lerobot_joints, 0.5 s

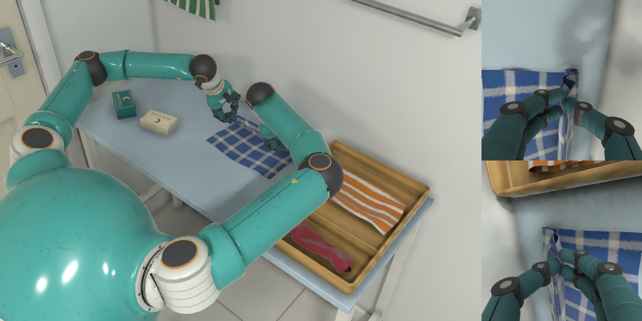R joints 123 42 -79 83 -109 79 71, 663 -21 69, 45 0 -89, -89 1 -45, 0, tips 0 -10 146, 12 4 147, -12 4 147. L joints 112 63 -68 96 -110 78 60, 663 169 71, 46 -1 -89, 89 0 46, 0, tips 0 11 145, 12 -4 146, -12 -5 146. Torso joints 310. Base. Camera -204 -614 966, 56 48 -68, 66 -75 1
{"right_j1.pos": 123.5, "right_j2.pos": 41.8, "right_j3.pos": -79.4, "right_j4.pos": 82.7, "right_j5.pos": -108.7, "right_j6.pos": 78.8, "right_j7.pos": 71.2, "right_grip.pos": 0, "right_thumb_x.pos": 0.0, "right_thumb_y.pos": -10.3, "right_thumb_z.pos": 145.6, "right_index_x.pos": 11.5, "right_index_y.pos": 4.3, "right_index_z.pos": 146.7, "right_middle_x.pos": -11.5, "right_middle_y.pos": 3.9, "right_middle_z.pos": 147.3, "left_j1.pos": 111.6, "left_j2.pos": 63.1, "left_j3.pos": -68.4, "left_j4.pos": 95.6, "left_j5.pos": -110.3, "left_j6.pos": 78.3, "left_j7.pos": 59.8, "left_grip.pos": 0, "left_thumb_x.pos": 0.0, "left_thumb_y.pos": 10.5, "left_thumb_z.pos": 144.6, "left_index_x.pos": 11.5, "left_index_y.pos": -4.1, "left_index_z.pos": 145.8, "left_middle_x.pos": -11.5, "left_middle_y.pos": -5.3, "left_middle_z.pos": 145.5, "t1.pos": 309.5, "forward.pos": 0.0, "left.pos": 0.0, "turn_left.pos": 0.0}

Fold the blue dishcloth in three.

{"right_j1.pos": 121.6, "right_j2.pos": 43.4, "right_j3.pos": -80.8, "right_j4.pos": 91.1, "right_j5.pos": -112.6, "right_j6.pos": 79.1, "right_j7.pos": 78.4, "right_grip.pos": 0, "right_thumb_x.pos": 0.0, "right_thumb_y.pos": 4.1, "right_thumb_z.pos": 138.8, "right_index_x.pos": 11.5, "right_index_y.pos": -6.8, "right_index_z.pos": 141.5, "right_middle_x.pos": -11.5, "right_middle_y.pos": -7.6, "right_middle_z.pos": 141.9, "left_j1.pos": 109.1, "left_j2.pos": 65.9, "left_j3.pos": -69.9, "left_j4.pos": 104.1, "left_j5.pos": -113.6, "left_j6.pos": 76.9, "left_j7.pos": 66.0, "left_grip.pos": 0, "left_thumb_x.pos": 0.0, "left_thumb_y.pos": -1.3, "left_thumb_z.pos": 139.0, "left_index_x.pos": 11.5, "left_index_y.pos": 5.5, "left_index_z.pos": 141.1, "left_middle_x.pos": -11.5, "left_middle_y.pos": 2.5, "left_middle_z.pos": 141.8, "t1.pos": 311.5, "forward.pos": 0.1, "left.pos": 0.2, "turn_left.pos": 0.0}
